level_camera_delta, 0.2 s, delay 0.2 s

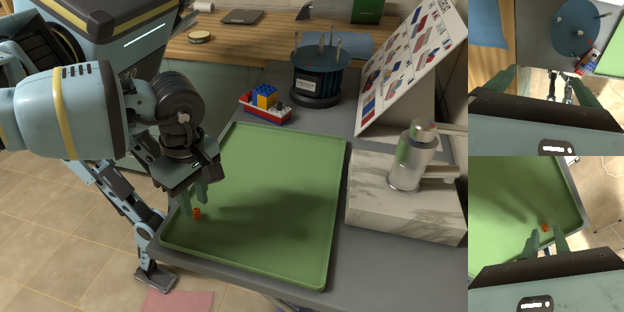R -94 427 393, 0 100 1, -64 0 -77, 28. L 168 175 957, 0 100 0, -40 0 -91, 110. Camera 475, -3 63 77, 100 5 0

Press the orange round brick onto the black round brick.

R500503502500500500500 L500500500
